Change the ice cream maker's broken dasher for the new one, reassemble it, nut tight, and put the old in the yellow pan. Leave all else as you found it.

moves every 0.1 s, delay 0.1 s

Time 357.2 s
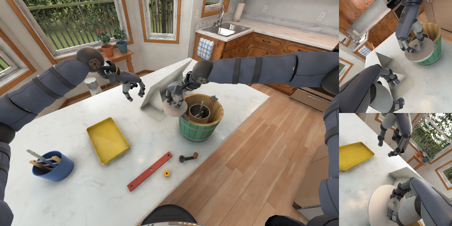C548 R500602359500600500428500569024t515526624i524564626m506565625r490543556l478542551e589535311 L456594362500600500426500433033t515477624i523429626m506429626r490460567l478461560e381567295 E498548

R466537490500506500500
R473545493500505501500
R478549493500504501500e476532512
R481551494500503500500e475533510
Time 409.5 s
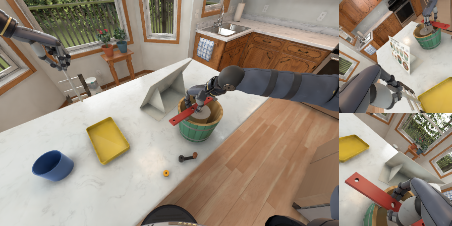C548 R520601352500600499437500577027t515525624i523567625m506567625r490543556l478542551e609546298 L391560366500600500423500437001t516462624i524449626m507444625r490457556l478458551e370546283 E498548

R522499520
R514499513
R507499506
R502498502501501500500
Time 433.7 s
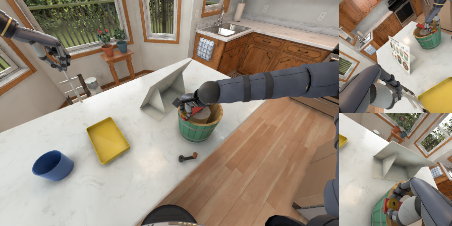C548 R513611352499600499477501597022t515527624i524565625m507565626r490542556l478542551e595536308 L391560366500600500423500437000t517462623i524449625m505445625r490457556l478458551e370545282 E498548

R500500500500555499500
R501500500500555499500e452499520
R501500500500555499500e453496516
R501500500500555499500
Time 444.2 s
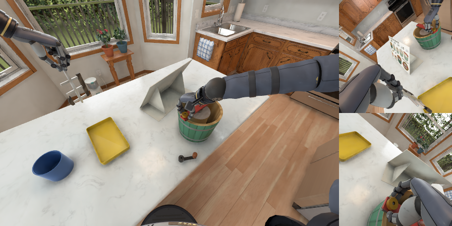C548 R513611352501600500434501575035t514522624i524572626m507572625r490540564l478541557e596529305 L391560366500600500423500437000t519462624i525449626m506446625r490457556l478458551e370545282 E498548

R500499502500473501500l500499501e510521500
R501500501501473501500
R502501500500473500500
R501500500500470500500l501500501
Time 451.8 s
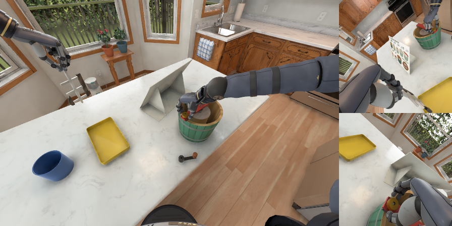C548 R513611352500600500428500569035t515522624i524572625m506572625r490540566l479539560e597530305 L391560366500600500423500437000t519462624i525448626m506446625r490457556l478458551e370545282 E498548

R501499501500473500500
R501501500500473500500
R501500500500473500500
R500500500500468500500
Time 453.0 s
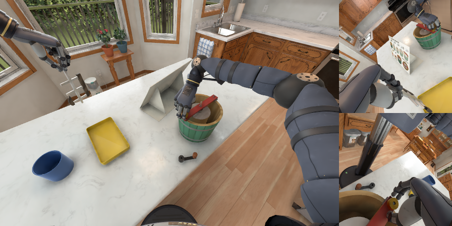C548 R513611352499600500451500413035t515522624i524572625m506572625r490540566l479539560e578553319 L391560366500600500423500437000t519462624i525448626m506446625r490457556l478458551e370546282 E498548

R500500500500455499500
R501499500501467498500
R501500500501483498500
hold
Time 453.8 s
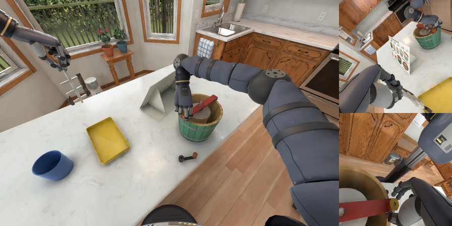C548 R513611352500600500508500400035t515522624i524572625m506572625r490540566l479539560e561552323 L391560366500600500423500437000t519462624i525448626m506446625r490457556l478458551e370545282 E498548

Ri500495500m500496501
Rt500504500i500495500m500496500
R501500500500501500500t500504500i500495500m500495500
R501500500500502500500t499500500i499499500m500499500
R501500500500504500500t500505498i499498499m500497499r500500499l500500499
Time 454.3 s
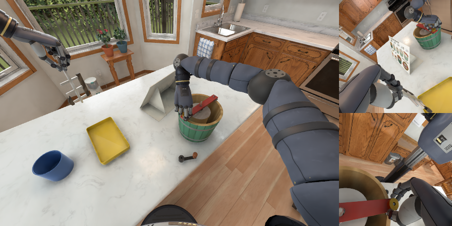C548 R513611352501600500508500400025t515527625i524566626m506567626r490540566l479539560e561552323 L391560366500600500423500437000t519462624i525448626m506446625r490457556l478458551e370545282 E498548

R501500500500507500500t501511497i499496498m500495498r500500497l500500497
R500500500500517501500t502515496i499494498m500493497e512499498
R500500500501528501500r500500497l501500497
R501500500501541500500i499493499r500500497l501501497e533500493 Le500499500
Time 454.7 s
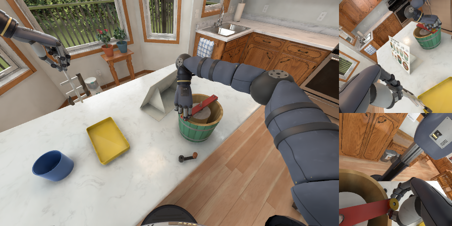C548 R513611352500600500494500400023t515528624i524565625m506567625r490540564l479539557e564553322 L391561366500600500423500437000t519462624i525448626m506446625r490457556l478458551e370546282 E498548

R501500500500550500500m500492498
R501499500500554500500r500500497l500500498e549499483
R501500501500555501500i499493498r500501497l500500498e549495480
R501500501501555501500
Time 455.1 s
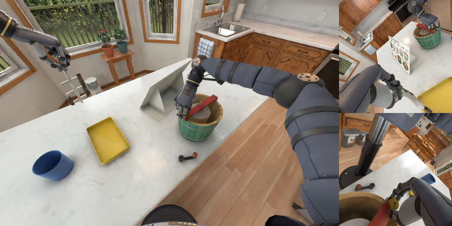C548 R513611352501600500432501427022t515529624i524565626m507567625r490540560l479540554e581553318 L391560366500600500423500437000t518462624i525448626m506446625r490457556l478458551e370545282 E498548

R501500501501554501500e541485476
R501500501501549501500m499492497r500501498l500501498
R500500501501543500500e519475484
R500500502501538500500e509467488
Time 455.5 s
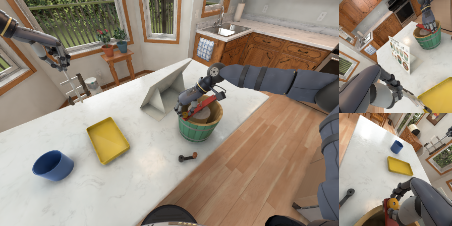C548 R513611352501600499401500488022t515529624i524565625m507567626r490541558l479540553e597547309 L391560366500600500423500437000t518462624i525448626m506446625r490457556l478458551e370545283 E498548

R501499502500533500500r499501499l500501499
R501499501500528500500
R501500501500526500500
R501500501500526500500e494484499
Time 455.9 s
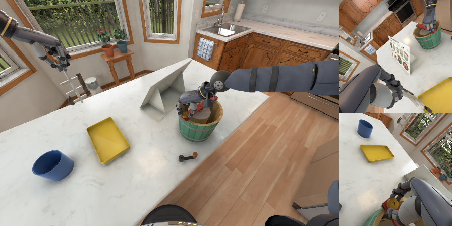C548 R513611352500600499410501545022t516529624i524565625m506566625r490542556l478542551e599534305 L391560366500600500423500437000t518462624i525448626m506446625r490457556l478458551e370545282 E498548

R501500500500528500500e500504501
R501500501500530500500e504518503
R501500501500531500500e504525505
R501499501501536500500e498527509
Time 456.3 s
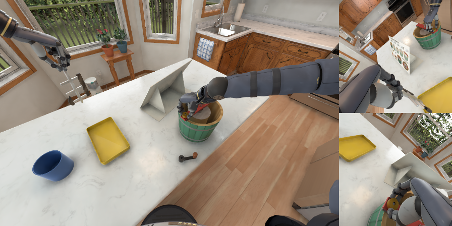C548 R513611352500600499431501573022t516529624i524565625m506566625r489542556l478542551e599533305 L391560366500600500423500437000t518462624i525448626m506446625r490457556l478458551e370545282 E498548

R501499501501546499500
R501500502500553499500
R501500502500555500500t500513496m500495498e457502524
R501499501500555500500e454499522
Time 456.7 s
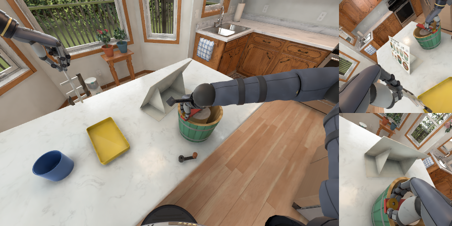C548 R513611352500600500484500599022t516528624i524565625m506566625r489542556l478542551e592541311 L391560366500600500423500437000t518462624i525448626m506446625r490457556l478458551e370545282 E498548

R502499501500555499500e452496519
R502499501500555499500
R502499501499555499500e454498512
R502499500499550499500e457487507
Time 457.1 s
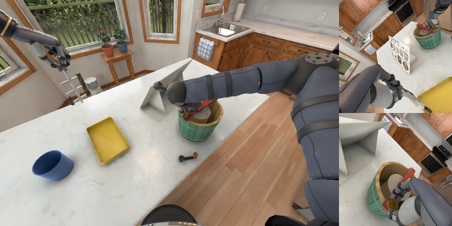C548 R513611352499600501569500573022t515527624i524564625m506565625r489542556l478542551e573541319 L391560366500600500423500437000t518462624i525448626m506446625r490457556l478458551e370545282 E498548

R502499500500542499500e467490504
R502499500500528500500
R502499500499513500500
hold
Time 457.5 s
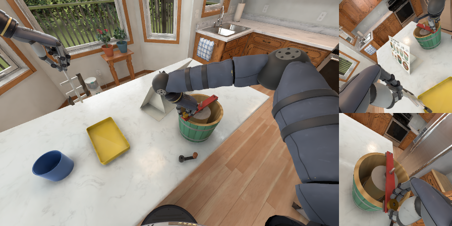C548 R513611352500600501598500521022t514528624i524564625m506566625r489542556l478542551e560539322 L391560366500600500423500437000t518462624i525448626m506446625r490457556l478458551e370545282 E498548

hold
Rt504515496i499495498
Rt502508498i499498499m500498499
Rt499500500i500499500m500499500
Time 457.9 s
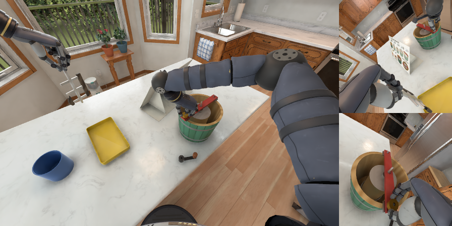C548 R513611352500600500598500518022t514527624i524564625m506566625r489542556l478542551e559539322 L391560366500600500423500437000t518462624i525448626m506446625r490457556l478458551e370545282 E498548

R502499500500492500500t500498500i500501500m500501500
R502499500500479500500t500497500i500503500m500503500
R501500499500465501500t500497500i500504500m500504500e518488495
R501500499500453501500t499497500i500505500m500504500
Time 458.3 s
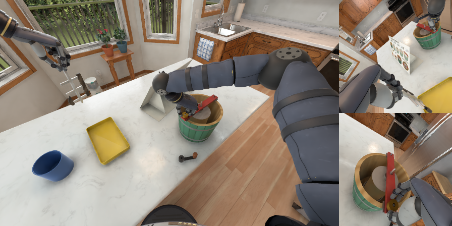C548 R513611352500600500595500531027t514524624i524565625m506567625r489542556l478542551e561538321 L391560366500600500423500437000t518462624i525448626m506446625r490457556l478458551e370545282 E498548

R501500499500447500500i500503500e536486489
R501499499500445500500t500499500i500503500r500499502l500499502
R501500499499445500500t501500500m500501500r501497503l500499503e545494483
R501500499499445500500r500498506l501498506
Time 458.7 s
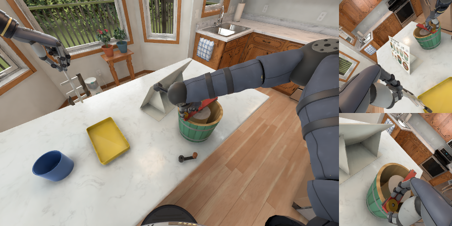C548 R513611352500600500548500588034t514521624i524570625m506571625r489542557l478542551e575533317 L391560366500600500423500437000t518462624i525448626m506446625r490457556l478458551e370545282 E498548

R500500499500446501500r500499504l501499504e544501478
R500500499500448501500r500500503l500500503
R500500499500452501500i500501500r500500502l500500502e526495482
R501499500500462501500r500500502e514489487
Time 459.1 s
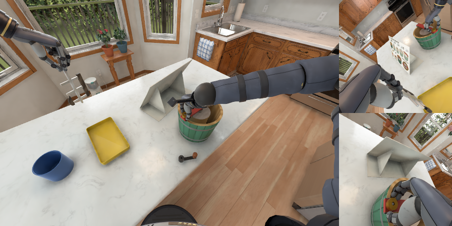C548 R513611352501600499470501595035t514521624i524571625m506571625r490540562l478540556e593533308 L391560366500600500423500437000t518462624i525448626m506446625r490457556l478458551e370545282 E498548

R500499501500470501500r500500502
R500500501499472501500r500500502l501500501
R500500501500473501500r500500502
R500500502500474501500l500500501e508518500
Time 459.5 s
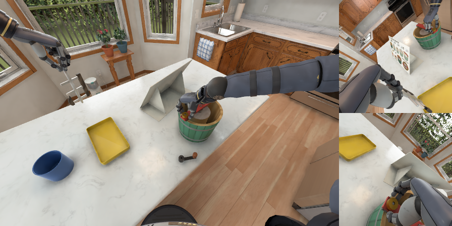C548 R513611352501600499427501569035t514521624i524572625m506571625r490540565l478540558e597529305 L391560366500600500423500437000t518462624i525448626m506446625r490457556l478458551e370545282 E498548

R501500501500473500500
R502500500500472500500l500499501
R501500500500470500500
R500500500500464500500
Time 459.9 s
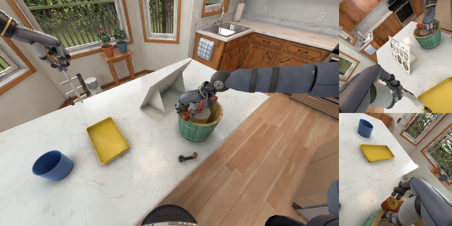C548 R513611352501600500406501535035t514521624i524572625m506571625r490540566l478539559e600538305 L391560366500600500423500437000t518462624i525448626m506446625r490457556l478458551e370545282 E498548

R499500499500458500500
R499500500500453500500e476521518
R499500500500448500500e465513521 Le500501500
R499500500500445500500
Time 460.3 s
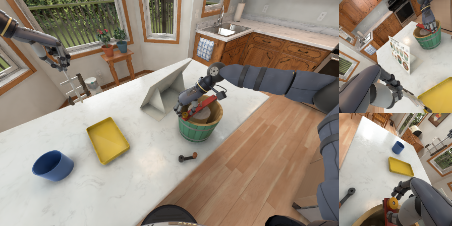C548 R514611352501600500401501485035t514521624i524572625m506571625r490540566l478539560e594550311 L391560366500600500423500437000t518462624i525448626m506446625r490457556l478458551e369545282 E498548

R499500500500445500500e452507522
R500500500500445500500
R500500500500444499500e448497515
R500500500501451498500
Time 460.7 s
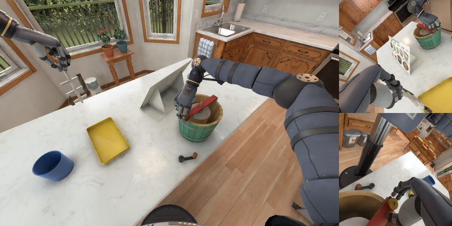C548 R513611352499600500442499419035t514521624i524572625m506571625r490540566l478539560e575554319 L391560366500600500423500437000t518462624i525448626m506446625r490457556l478458551e370545282 E498548

R500499500501460498500
R501500500501475499500
R502500500501490499500
hold
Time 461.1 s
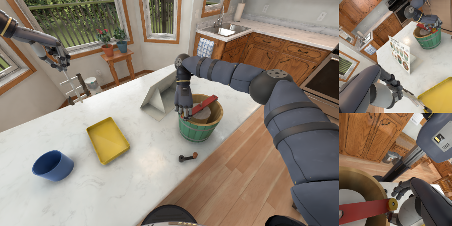C548 R513611352499600499505499400035t514521624i524572625m506571625r490540566l478539560e562552323 L391560366500600500423500437000t518462624i525448626m506446625r490457556l478458551e370545282 E498548

hold
Rt501502500i500499500m500499500
R500501500t501505500i500496500m500496500
R500501500500501500500
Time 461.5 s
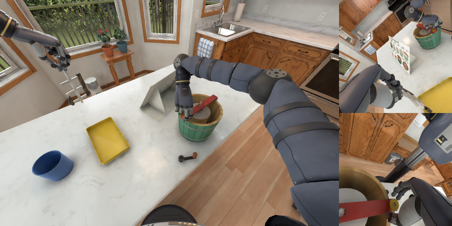C548 R513611352500600500509500400035t515522624i524572625m506571625r490540566l478539560e561552323 L391560366500600500423500437000t518462624i525448626m506446625r490457556l478458551e370545282 E498548

Rt500505500i500496500m500496500
R501500500500501500500t500504500i500496500m500496500
R500500500500502500500t500504500i500496500m501500500
R500500500500503500500t500499500i500496500
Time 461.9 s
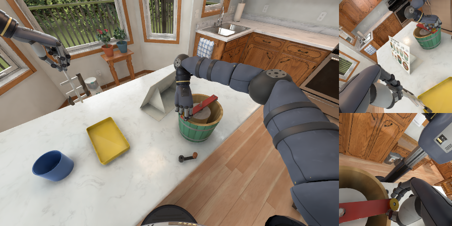C548 R514611352500600500508500400025t515527625i524567625m506567625r490540566l478539560e562552323 L391560366500600500423500437000t518462624i525448626m506446625r490457556l478458551e370545282 E498548

R500500500500506500500t500501499i499500500m500499499
R500500500500516500500t501511497i499497499m499493498r500500499l501500499e511498498 Le500499500
R501500500500527500500t502520494i498492498m499489497r500500497l501500497
R501499500500538500500t502519495m500491497
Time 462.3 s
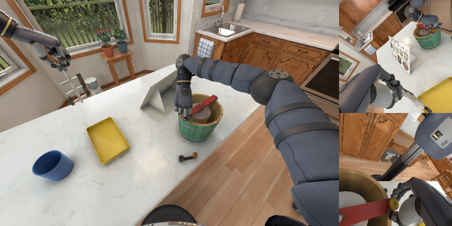C548 R514611352501600500495500400024t515527624i524566625m506567625r490540566l479539560e564552322 L391560366500600500423500437000t518462624i525448626m506446625r490457556l478458551e370545282 E498548

R501500499500547501500t502518495i499491498m500490497r500500497l501500497e541500489 Le500501500
R501500500501551501500t502520494i498489497m500489496r500500497l501501497
R501499500501551500500t502523492i498488496m500488495
R500500500500551500500t502524492i498487496m500487495r500500497l500500498e544493479
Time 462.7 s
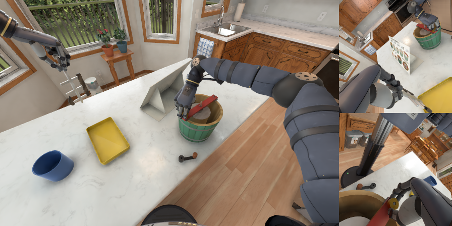C548 R513611352501600500436500423022t515529624i524566625m506567625r490540562l479539556e580552318 L391560366500600500423500437000t518462624i525448626m506446625r490457556l478458551e370545282 E498548

R500500501500551501500r500501497l500500498
R501499501501550501500i498488496l500500498e536484477
R501499501501548501500
R500499501501541501500r500501498l500501499e516474485
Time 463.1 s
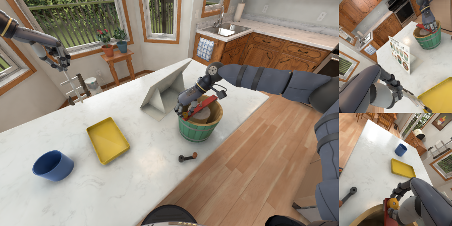C548 R513611352501600499401501488021t515530624i525565625m507567625r490540559l479540553e596548310 L391560366500600500423500437000t518462624i525448626m506446625r490457556l478458551e370545283 E498548

R500499501501534500500e504467491
R500499502500530500500e495463495
R501500502500529500500r499501499l500501499e491466497
R501500501500527500500e494480498
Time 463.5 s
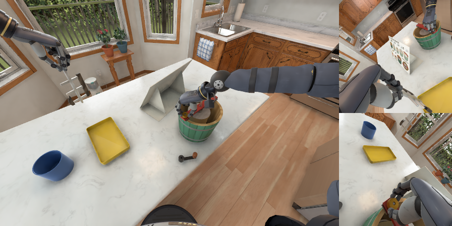C548 R513611352500600499409500541021t516529624i525565625m507566625r490541557l479541552e599535305 L391560366500600500423500437000t518462624i525448626m506446625r490457556l478458551e370545283 E498548

R501500501500526500500e499499500
R501500501500527500500r500501499e503514502
R501500501500532499500e504527505
R501500501500541499500e498530510
